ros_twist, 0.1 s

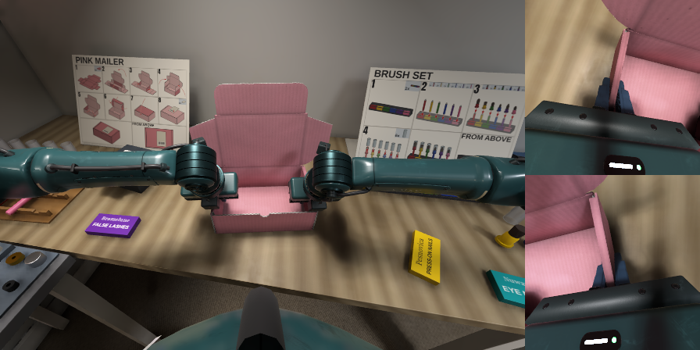R 481 -116 802, 49 1 -87, 4 -100 1, 9. L 473 107 820, 49 2 -87, 4 -100 0, 12. Base. Head 0 42. Camera 110 0 1219, 75 0 -67, -1 -100 0

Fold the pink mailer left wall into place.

right_twist: {linear: {x: 0.000, y: 0.000, z: 0.000}, angular: {x: 0.00, y: 0.00, z: 0.00}}
right_gripper: {position: 0.007}
left_twist: {linear: {x: 0.002, y: 0.009, z: -0.006}, angular: {x: 0.06, y: -0.01, z: -0.01}}
left_gripper: {position: 0.007}
cmd_vel: {linear: {x: 0.000, y: 0.000}, angular: {z: 0.00}}
head: {pan: 0.00, tilt: 0.00}
